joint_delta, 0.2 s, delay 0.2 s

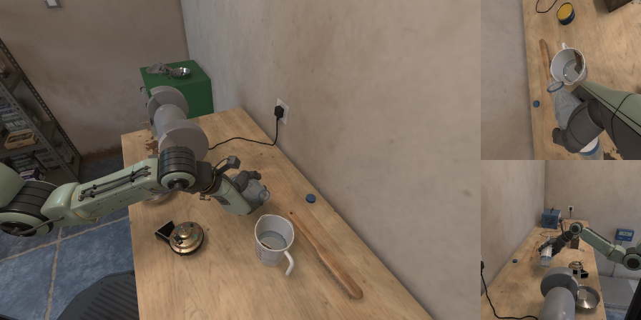R joints 64 16 96 13 -73 115, 441 -563 1039, 90 -29 -33, -42 -39 -82, 17, tips 18 35 146, 27 71 148, 6 73 149, -16 88 145. Torso joints 776. Camera 50 -651 1513, 68 25 -69, 35 -94 0

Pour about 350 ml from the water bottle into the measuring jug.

R539521457611466515485t504518496i500489497m500495498r500497500
